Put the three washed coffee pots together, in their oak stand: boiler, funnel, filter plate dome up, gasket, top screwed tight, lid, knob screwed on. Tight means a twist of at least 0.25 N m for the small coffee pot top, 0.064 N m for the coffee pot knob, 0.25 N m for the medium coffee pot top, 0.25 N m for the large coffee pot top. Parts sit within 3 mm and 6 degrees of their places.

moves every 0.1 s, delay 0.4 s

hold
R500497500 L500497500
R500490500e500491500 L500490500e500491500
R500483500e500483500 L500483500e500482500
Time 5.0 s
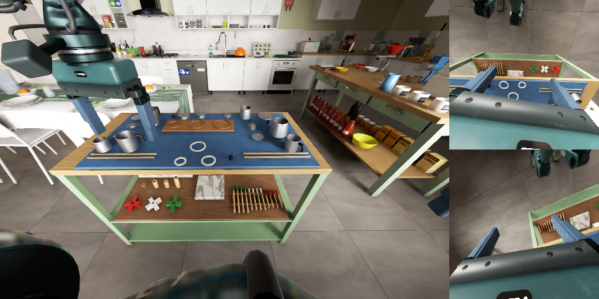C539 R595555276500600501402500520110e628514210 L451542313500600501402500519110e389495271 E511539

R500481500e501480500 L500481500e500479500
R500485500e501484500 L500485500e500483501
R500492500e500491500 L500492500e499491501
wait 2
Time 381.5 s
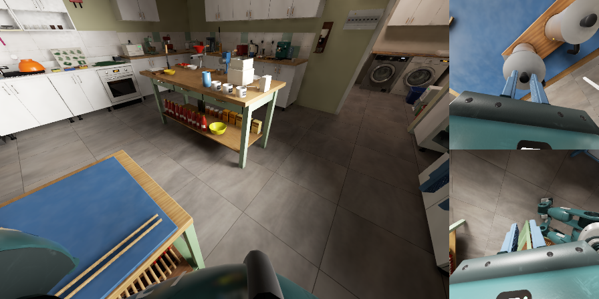C539 R593558287500600500491500400025e612488216 L330573280500600500400500498025e381501227 E511539

L500503500500559500500e493517487
L500503500500562500500
L500503500500561499500
L500503500500561499500
L501503500500562499500e494517491
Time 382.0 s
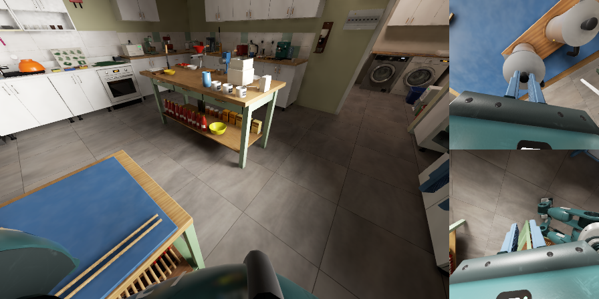C539 R593558287500600500491500400025e612488216 L330573280500600500401500516018e381501227 E511539

L501503500500562499500
L501503501500562499500
L500503501500562499500
L500503500500562499500e495515496
L500503500500562499500
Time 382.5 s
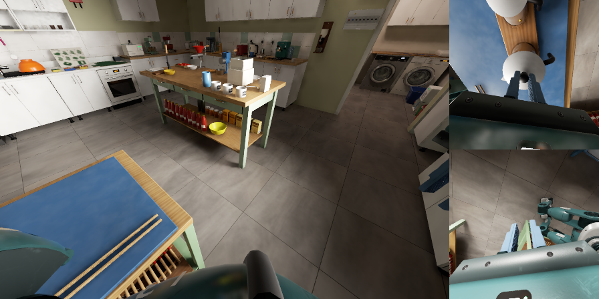C539 R593558287500600500491500400025e612488216 L330573280499600500470500595018e378509222 E511539

L500503500500562499500
L500503500500562499500
L500503500500562499500e497513497
L500503500500561499500
L500503500500561499500
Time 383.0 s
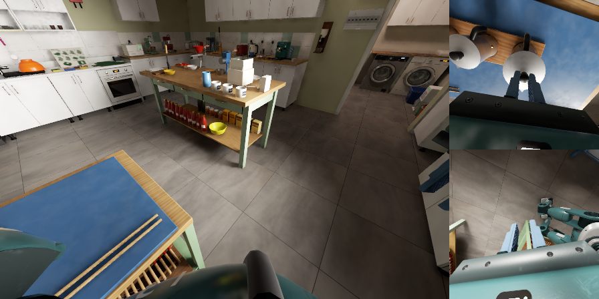C539 R593558287500600500491500400025e612488216 L330573280500600501580500561018e375517220 E511539

L500503500500562500500
L500503500500562500500e497511499
L499503500500562499500
L499503500500561499500
L499503500500561500500
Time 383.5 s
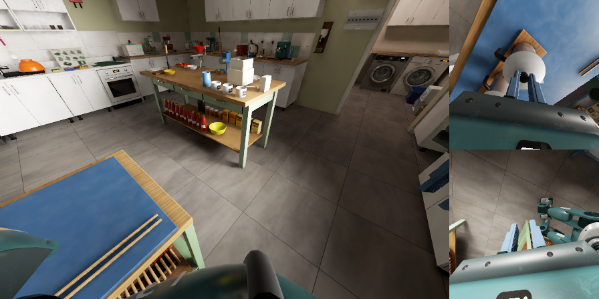C539 R593558287500600500491500400025e612488216 L330573280500600501589500455018e374521219 E511539

L499503500500562500500e498510499
L499503501500562499500
L499503501500561499500
L500503501500557500500
L500503501500538500500
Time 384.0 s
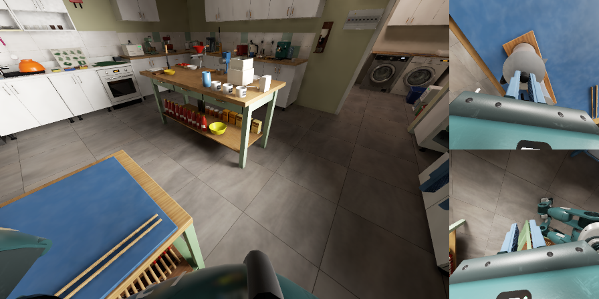C539 R593558287500600500491500400025e612488216 L330573280500600501510501400018e373524218 E511539

hold
hold
hold
L500501500
hold
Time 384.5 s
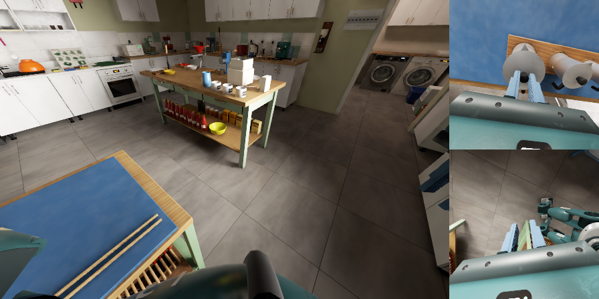C539 R593558287500600500491500400025e612488216 L330573280500600500430500429018e372527218 E511539

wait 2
L500502501500476500510
L500502501500452500509
L500502501499441500500e501495501
L500500500499440500500
L500500500500441501500
